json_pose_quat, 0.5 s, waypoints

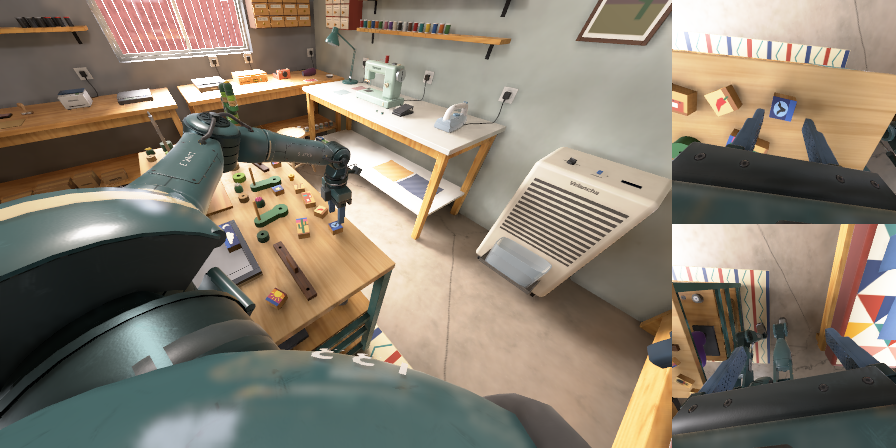R 356 -216 319, 0 0 -100, 0 -100 0, 110. L 523 405 74, 0 -1 -100, -40 -92 1, 54. Base. Head 39 44. Camera 93 52 566, 56 46 -69, 64 -77 0
{"right": {"position": [0.356, -0.216, 0.319], "rotation": [0.000, -1.000, 0.000, 0.000], "gripper": 0.110}, "left": {"position": [0.523, 0.405, 0.074], "rotation": [0.005, 0.979, -0.202, -0.001], "gripper": 0.054}, "base": [0.000, 0.000, 0.000], "head": [0.689, 0.766]}

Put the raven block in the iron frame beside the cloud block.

{"left": {"position": [0.521, 0.409, 0.023], "rotation": [0.001, 0.978, -0.206, 0.002]}}
